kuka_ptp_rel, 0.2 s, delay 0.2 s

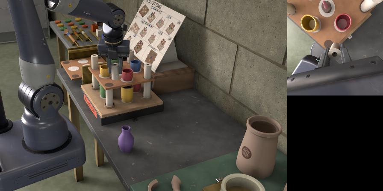R joints -9 2 111 9 59 -49, 366 77 214, 12 15 -98, 81 -59 1, 28. Torso joints 431. Base. Camera -187 -949 760, 48 72 -49, 84 -54 3

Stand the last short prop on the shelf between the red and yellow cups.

PTP_REL {A1 -0.61, A2 0.28, A3 0.70, A4 0.00, A5 -1.07, A6 0.47}
GRIP(23.9)
